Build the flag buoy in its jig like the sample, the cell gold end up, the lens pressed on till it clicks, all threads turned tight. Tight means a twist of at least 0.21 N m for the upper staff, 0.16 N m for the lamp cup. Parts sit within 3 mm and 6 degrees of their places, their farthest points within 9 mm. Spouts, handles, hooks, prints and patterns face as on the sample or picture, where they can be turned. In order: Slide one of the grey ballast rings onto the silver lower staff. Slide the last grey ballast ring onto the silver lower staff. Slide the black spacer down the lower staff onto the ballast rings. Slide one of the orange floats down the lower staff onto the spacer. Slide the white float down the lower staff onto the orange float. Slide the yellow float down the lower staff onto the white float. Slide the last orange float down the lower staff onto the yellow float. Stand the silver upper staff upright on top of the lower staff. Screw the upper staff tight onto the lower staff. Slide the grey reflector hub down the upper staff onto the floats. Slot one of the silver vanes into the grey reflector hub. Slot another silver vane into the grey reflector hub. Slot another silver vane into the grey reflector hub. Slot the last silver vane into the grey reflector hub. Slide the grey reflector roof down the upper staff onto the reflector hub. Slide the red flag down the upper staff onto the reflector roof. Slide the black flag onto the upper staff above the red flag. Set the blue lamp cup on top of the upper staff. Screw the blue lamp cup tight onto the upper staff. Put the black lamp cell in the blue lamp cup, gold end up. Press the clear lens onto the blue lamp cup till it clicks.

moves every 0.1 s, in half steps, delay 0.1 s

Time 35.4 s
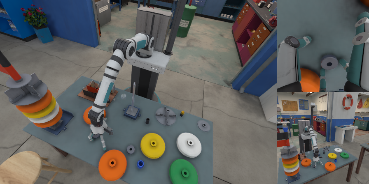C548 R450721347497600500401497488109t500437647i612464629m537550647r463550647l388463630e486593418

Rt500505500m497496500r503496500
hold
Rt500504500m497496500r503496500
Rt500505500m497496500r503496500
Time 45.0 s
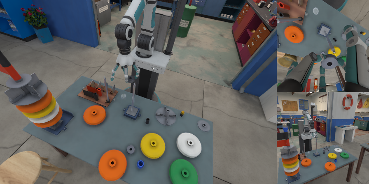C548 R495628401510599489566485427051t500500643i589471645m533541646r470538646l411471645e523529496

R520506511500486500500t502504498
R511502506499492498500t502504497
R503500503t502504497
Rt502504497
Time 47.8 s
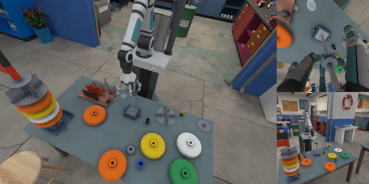C548 R499664402515598486571479433052t500500643i589471645m533542646r470538646l411471645e517531480

R499594503t503502499m476492495
R499596503t503501500m476491495
R499592503t503501500m476490495
R499590503t503501499
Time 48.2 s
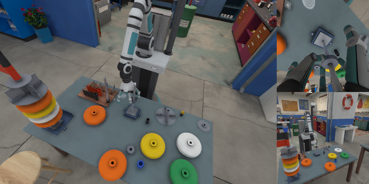C548 R498687402517597485570478433054t500501643i589471645m533544646r471539646l411471645e508538459

R499592503t503501499
R499592503t503501499
R501588502t503501499
R502574504t503501499
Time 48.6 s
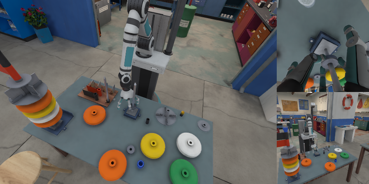C548 R498704402517597485570478433054t500501642i589471645m533544646r471539646l411471645e503546447

R500556504t503501499r520493495
R500536504t503502500
R502520504t503502499
R501510502t503502499
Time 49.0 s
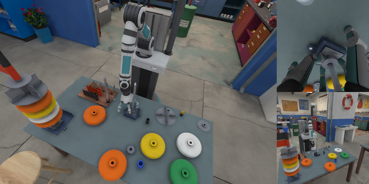C548 R498715402517597485570478433054t500501643i589471645m533544646r471539646l411471645e498555437

Rt503501499
Rt503501499
Rt503501499m476491495
Rt503501499
Rt503501500
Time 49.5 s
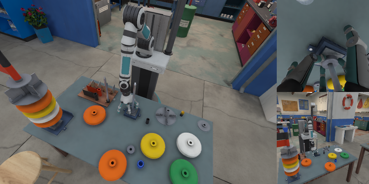C548 R498715402517597485570477433054t500501642i589471645m533544646r471539646l411471645e498556436

Rt503501500
Rt503501499
Rt502501499m485490497r512492497
Rt501500500m494497500r505498500
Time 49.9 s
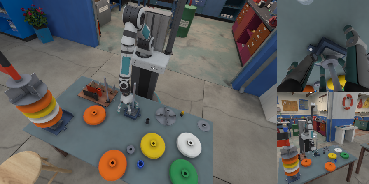C548 R498715402517597485570477433054t500501642i589471645m534544646r471539646l411471645e498556436

Rm500501500r500501500
Rt500499500m500501500r500501500
R503498503t500498500
R503486503m499501500r500501500
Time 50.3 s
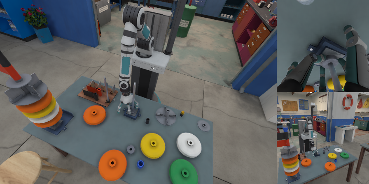C548 R498715402517597485570477433056t500500642i589471645m536545646r469540647l411471645e498556437

R500474506t500496501i502499499m500502500r499503500l498499499
R482466525t500489502i509497495m503506500r497506500l491497495
R461466542t500480503i514495491m505508500r495508500l487496493
R452476550t500475503i515495491m506509500r494509500l487496492
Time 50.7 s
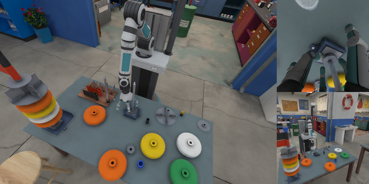C548 R495710405516598485571478433066t500492644i594470643m537549647r467544647l406470642e498553440

R453488548t500474502i514495490m506509500r494509500l486495490
R464494534t500476501i510497492m506509500r494509500l489496491
R479496524t500479501m505508500r495508500
R490498513t500484500i503499497m502504500r497504500l496499497
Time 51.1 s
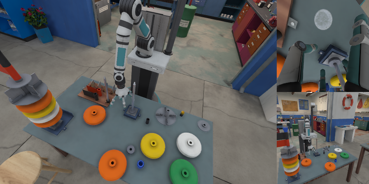C548 R487708413516598485571479433105t500460646i610464632m544560647r460555647l391464632e493549447

R496498506t500490500m500501500r499501500l498499498
Rm499499500r501499500l499500499
R499498503m499498500
Rm498498500r502498500
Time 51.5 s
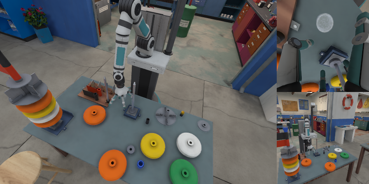C548 R486708414515598486571479433117t500447647i612464629m545562647r459556647l388464629e492549448

Rm498498500r502498500
Rm498498500r502497500
Rm498497500r502497500
hold
Rm498497500r502498500
Rr502498500
Rm498497500r502497500
Rr502497500
Rm498497500r502497500
hold
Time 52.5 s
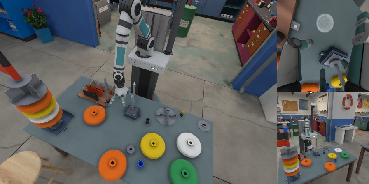C548 R486708414515598486571479432106t500447647i612463629m540555647r464550647l388464629e492549448

Rm498497500r502498500
Rr502497500
Rm498497500
Rr502497500
Rm498497500
Rr502497500
Rm498497500
hold
R498498501t500495500m502502500r498503500
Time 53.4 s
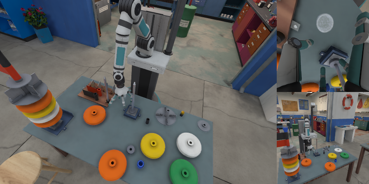C548 R486708414515598486571479432096t500447647i612463629m535549647r468544647l388464629e492549448

R492494501501504502500t500492500m504506500r495506500
R484488493504510505500t500491500m504506500r495507500
R470484469507514506500m502503500
R463486442506516504500
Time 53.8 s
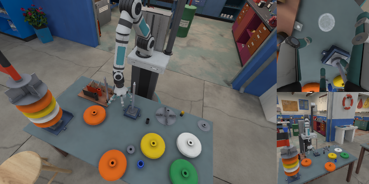C548 R483706413512598487568482429110t500438647i612463629m539553647r464549647l388464629e493548449

R464492418504514505500m499499500
R471496404503512503500m499498500
R479498398503510503500m498498500
R488500397503508503500m499498500
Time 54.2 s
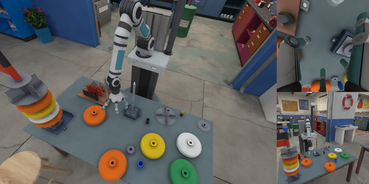C548 R476705395509599490561486422111t500437647i612463629m538553647r463551647l388464629e493552444

R498500395502508504500
R507500396501508502500
R521502398501510502500
R533502402503510503500
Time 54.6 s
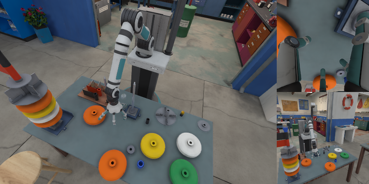C548 R476705372506599492557489418110t500437647i612463629m537551647r463551647l388464629e495560434

R545502404503508503500
R551502408501508502500
R557504412501510502500
R558502415503510501500
